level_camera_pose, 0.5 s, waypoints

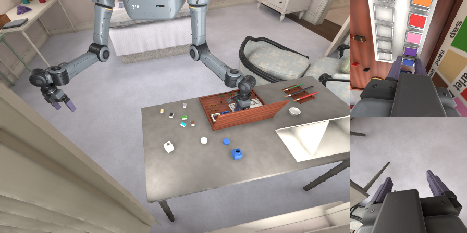R -682 622 649, 0 100 0, -97 0 23, 94. L 309 751 654, 0 100 0, 20 0 -98, 38. Base. Camera 789, -7 75 65, 100 9 0
R330655412500600500403500523094 L577688414500600500520500402038 B500500500

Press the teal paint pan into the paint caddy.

L571681413500600500524500403042
